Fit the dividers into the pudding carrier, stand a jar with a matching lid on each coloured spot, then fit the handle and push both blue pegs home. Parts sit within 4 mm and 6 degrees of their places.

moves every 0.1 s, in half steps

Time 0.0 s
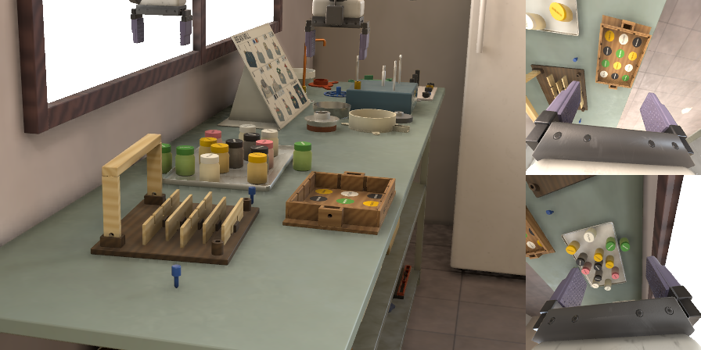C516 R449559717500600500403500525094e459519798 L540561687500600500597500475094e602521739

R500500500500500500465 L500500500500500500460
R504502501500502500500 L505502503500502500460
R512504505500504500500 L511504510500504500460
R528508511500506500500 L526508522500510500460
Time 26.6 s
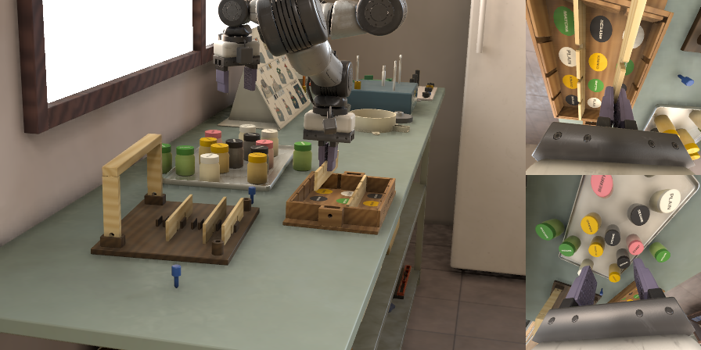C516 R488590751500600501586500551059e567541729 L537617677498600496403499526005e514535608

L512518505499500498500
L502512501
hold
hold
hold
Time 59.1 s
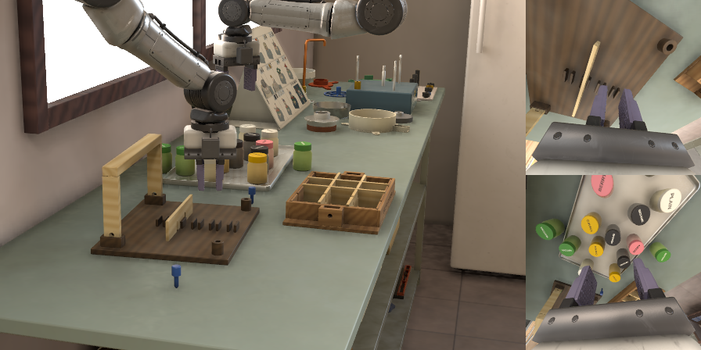C516 R488590751500600500586500551059e567541729 L477617642500600500600500504022e435517599

L432498468500536500500
L440506470500532500500
L454514475500524500500
L476520488500514500500
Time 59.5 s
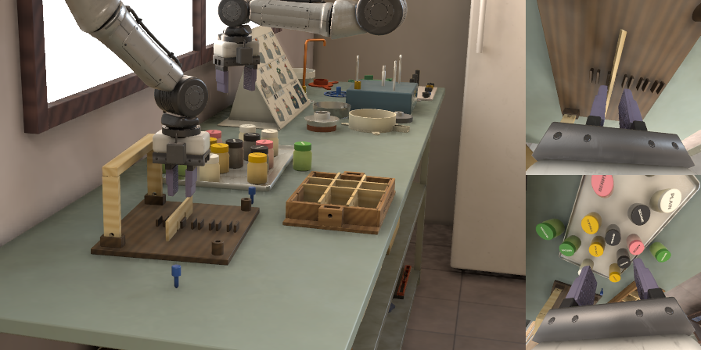C516 R488590751500600500586500551059e567541729 L466619636500600500599500483022e428511598

L491522496
L500514500
hold
hold
hold
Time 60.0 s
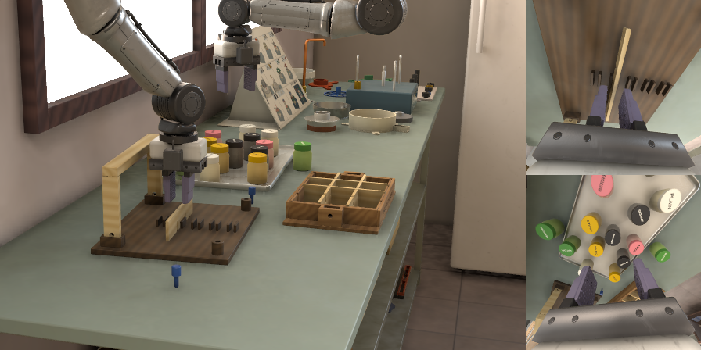C516 R488590751500600500586500551059e567541729 L465621636500600500598500482022e428512600

hold
L500510500
L500520500
L502530501
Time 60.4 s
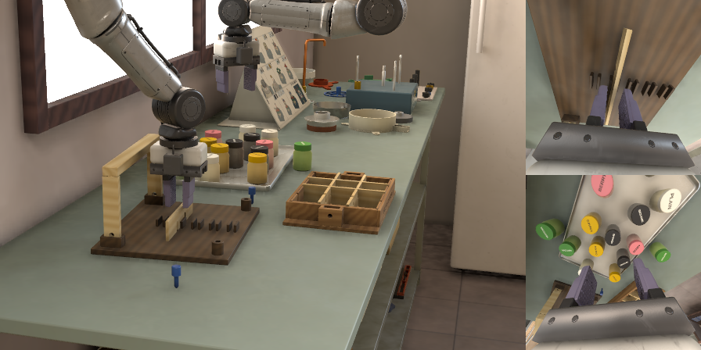C516 R488590751500600500586500551059e567541729 L466624636500600500598500482022e429513601

L500534500
L500528500
L500516500
L500506500
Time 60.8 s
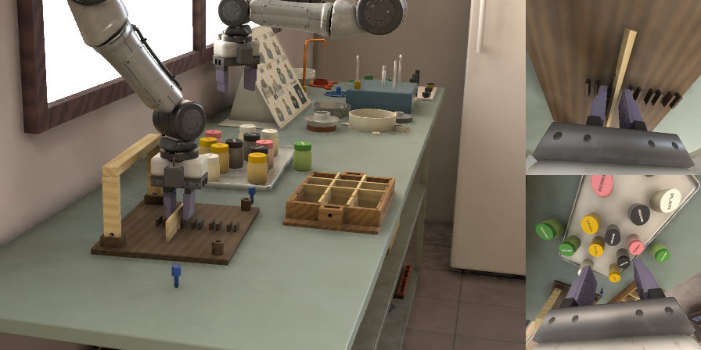C516 R488590751500600500586500551059e567541729 L466629636500600500598500482022e431516603

hold
hold
L500500500500500500478
hold
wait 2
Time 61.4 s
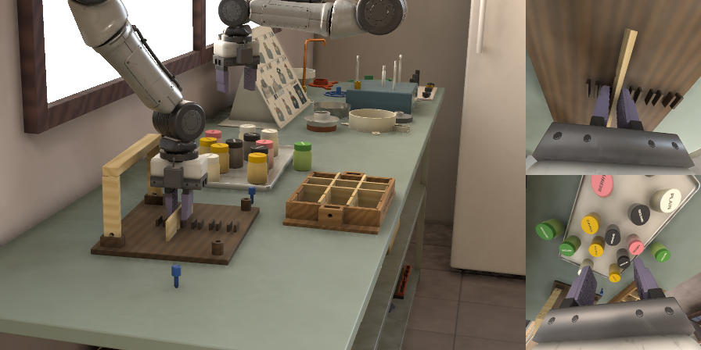C516 R488590751500600500586500551059e567541729 L466629636500600500598500482015e431516603

hold
hold
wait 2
L500494500
L501486502
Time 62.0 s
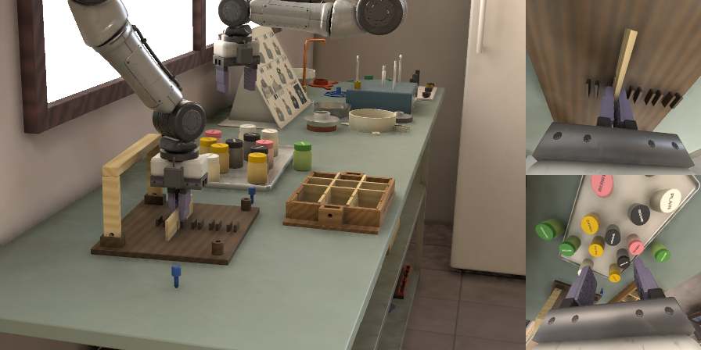C516 R488590751500600500586500551059e567541729 L466629636500600500598500482005e431516603

L505474503500496500500
L512460505500492500500
L527460509500484500500
L548474516502474499500
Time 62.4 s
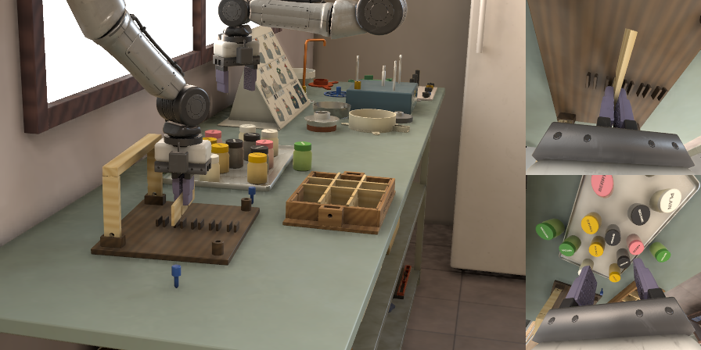C516 R488590750500600500586500551059e567541729 L468621637500600500599500488005e430514600

L563488519502466499500
L566494522502464499500
L564494522501464502500
L564494522501464502500
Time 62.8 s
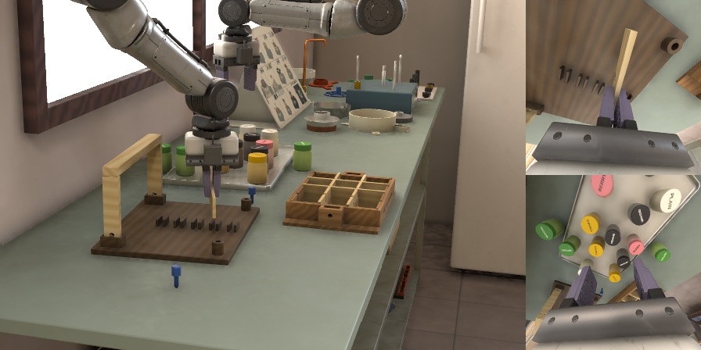C516 R488590751500600500586500551059e567541729 L482619642500600501599500514005e438519598

L564494522502464499500
L564494522502464499500
L564494522502464501500
L564494522502466501500
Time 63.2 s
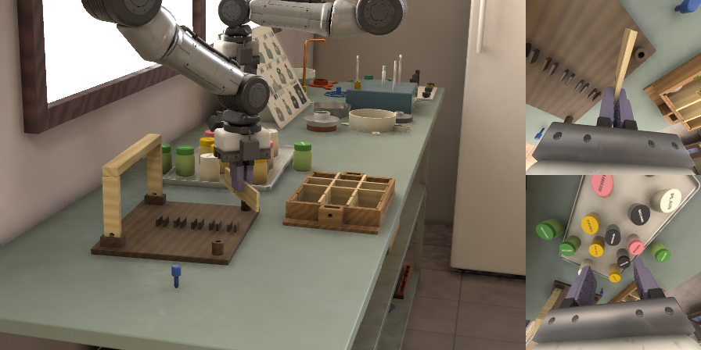C516 R488590751500600500586500551059e567541729 L496618647499600502591500541005e448525598

L563494520500466500500
L564494522500464500500
L564494522502464501500
L563494520502464501500
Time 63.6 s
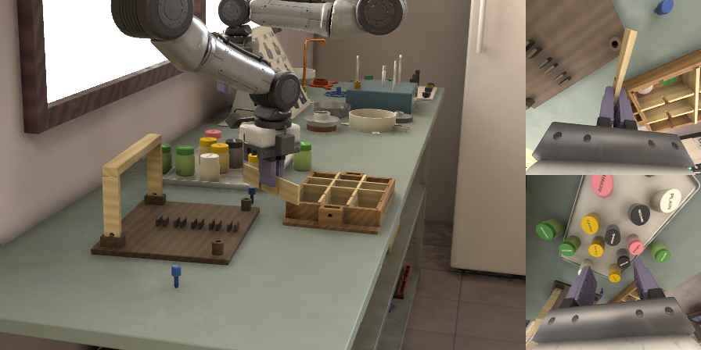C516 R488590751500600500586500551059e567541729 L509617652498600502577500563005e461531599

L563494520501464502500
L564494522500464500500
L564494522502466499500
L561494521501466502500
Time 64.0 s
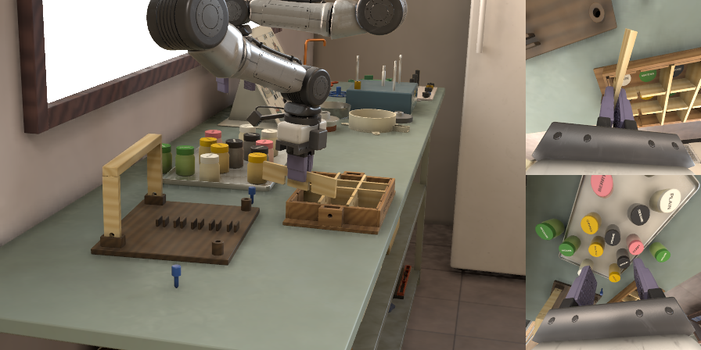C516 R488590751500600500586500551059e567541729 L523616656497600502558500582005e474535600

L563492520501464502500
L564492522501464502500
L559500520501468502500
L550512518500472500500
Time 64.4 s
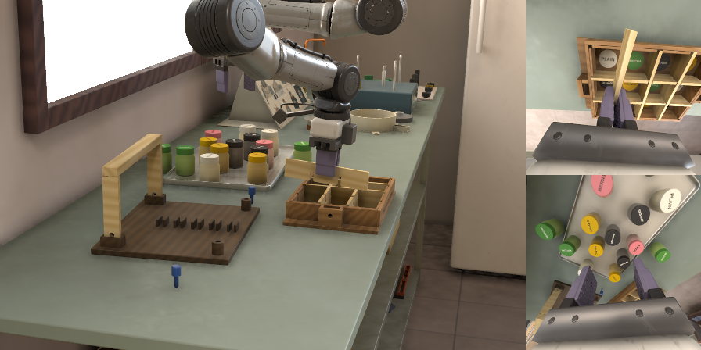C516 R488590751500600500586500551059e567541729 L536615661495600501535501594005e489537603

L534518512502480499500
L516520506
L502518499500498500500
hold
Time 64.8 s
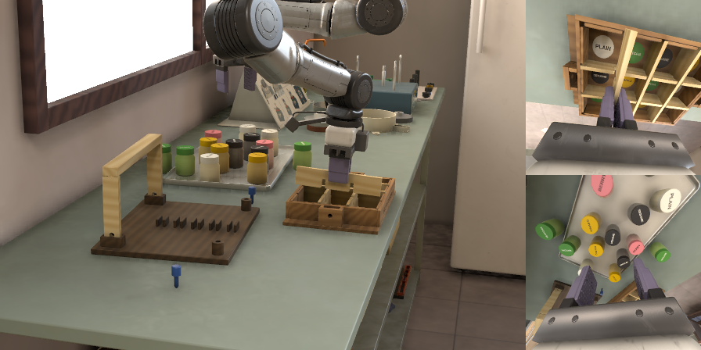C516 R488590751500600500586500551059e567541729 L541619662495600501526500597005e495538606

hold
hold
L500500500
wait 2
L502502499
L504504501
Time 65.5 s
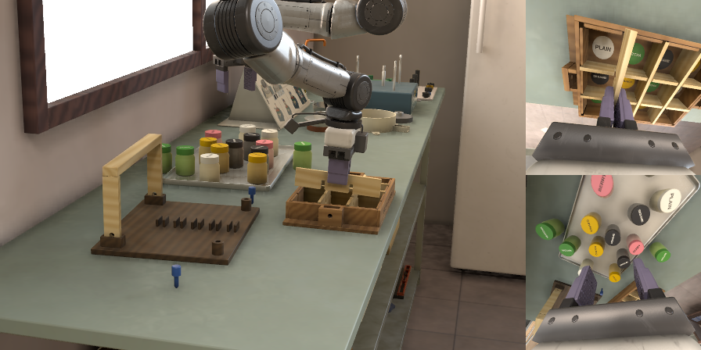C516 R488590751500600500586500551059e567541729 L541619663495600501526500597005e495538606

L504508501
L502510499
L501512498
L502510499
